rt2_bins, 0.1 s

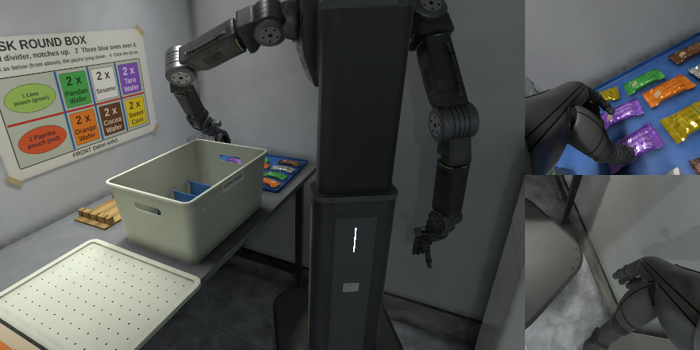R -40 -269 573, -21 0 -98, 98 0 -21, 81, tips 13 -10 103, 18 89 104, 3 90 105, -11 90 102, -24 88 86. L 429 389 811, -11 -24 -96, -91 42 0, 34, tips 13 -7 105, 13 -71 106, 5 -37 62, -8 -34 56, -18 -33 50. Base. Camera -981 261 1317, 91 -1 -41, -3 -100 -3

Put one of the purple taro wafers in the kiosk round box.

0 128 128 128 128 128 128 0 128 128 128 128 128 128 128 128 128 128 128 128 128 128 128 128 128 117 128 128 128 148 128 128 128 128 128 128 128 128 128 128 128 128 128 128 128 128 128 128
